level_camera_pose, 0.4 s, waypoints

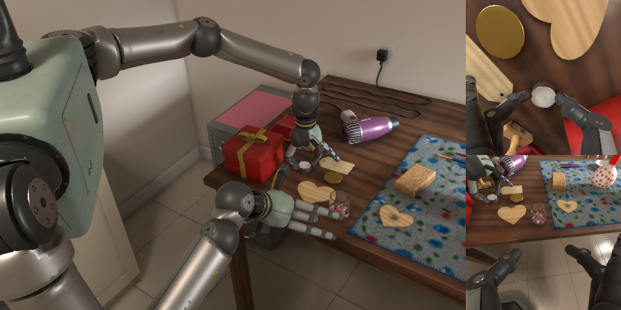R 72 736 771, 58 65 50, 72 -11 -68, 65, tips 0 -42 145, 23 102 129, 0 40 147, -23 102 129. L 125 857 1102, -2 100 5, -96 -1 -28, 33, tips 0 26 145, 23 -96 134, 0 -24 146, -23 -96 135. Camera 879, -7 59 81, 99 11 0
R518684443558565550572489432065t500500500i500500500m500500500r500500500 L531714526498600505404499472033t500500500i500500500m500500500r500500500

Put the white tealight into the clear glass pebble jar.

R518684443557564550572489432065 L533700521498600505404499472018t500491498i500511507m500512497r500512507
